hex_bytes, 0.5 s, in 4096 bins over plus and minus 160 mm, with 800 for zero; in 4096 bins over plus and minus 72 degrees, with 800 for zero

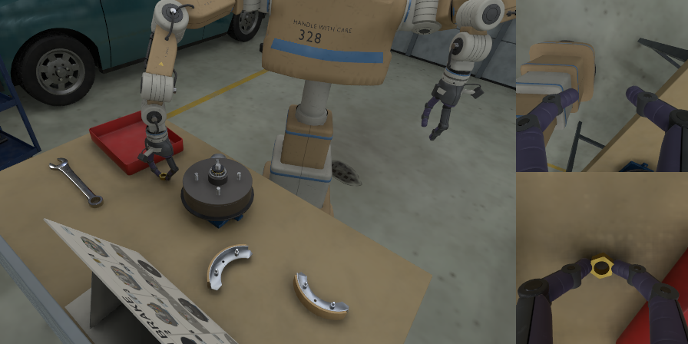R -245 724 797, 0 100 1, -91 0 41, 19, tips 0 -18 146, 0 17 146. L 535 487 802, 0 100 0, -5 0 -100, 50, tips 0 34 145, 0 -33 146. Base. Camera 744, 5 65 76, 100 -8 0

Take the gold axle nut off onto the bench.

7F37FC81E803807800F848008117F18008118098017FB7FF80080080099B800800800800800800800800800
